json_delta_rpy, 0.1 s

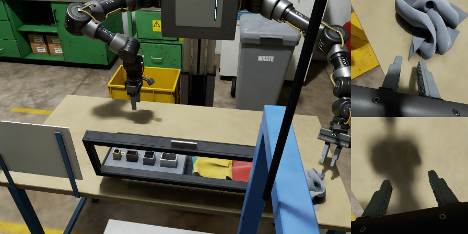R 374 -265 94, 5 0 -100, 100 -2 5, 61. L 634 551 72, 49 -16 -86, -63 -75 -22, 25. Base. Camera 1513 84 884, -80 -11 -60, -14 99 0

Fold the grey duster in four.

{"left": {"position": {"x": -0.1, "y": 0.9, "z": -5.3}, "rotation": {"roll": -1.7, "pitch": -1.6, "yaw": 0.3}}}
